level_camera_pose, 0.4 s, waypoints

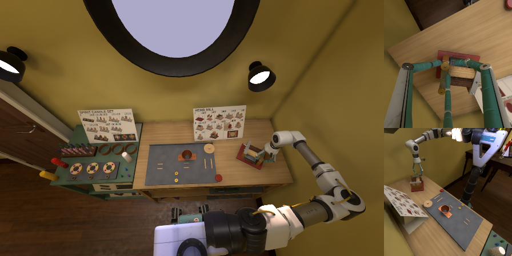R 489 1039 414, 0 100 0, -62 0 78, 40, tips 0 -26 200, 22 13 199, -23 13 199. Base. Camera 1191, -1 84 54, 100 1 0
R622760354500600500438500578040t500500500i500500500m500500500 B500500500

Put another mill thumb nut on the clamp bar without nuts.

R589762350500600500409500542040
